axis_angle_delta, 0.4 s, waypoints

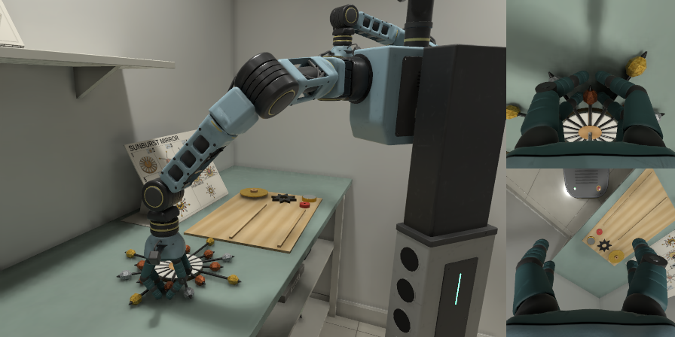R 322 40 443, 0 0 -100, 0 100 0, 112, tips 19 -66 131, 19 66 131, -19 66 131, -19 -66 131. L 24 655 17, -3 2 -100, 38 93 0, 7, tips 19 14 130, 19 -10 129, -19 -18 131, -19 17 131. Base. Camera -693 732 464, 91 -35 -24, -36 -93 1

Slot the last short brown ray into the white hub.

right position: 0.0 0.0 0.0; rotation: 0.69 -0.72 0.08 0.1; middle: 0.0 0.0 0.0; ring: 0.0 0.0 0.0
left position: 0.1 -0.1 -0.1; gripper: 2.6; thumb: 0.0 0.8 0.1; index: 0.0 -1.2 0.2; middle: 0.0 -0.4 0.0; ring: 0.0 0.5 0.0
base: 0.0 0.0 0.0
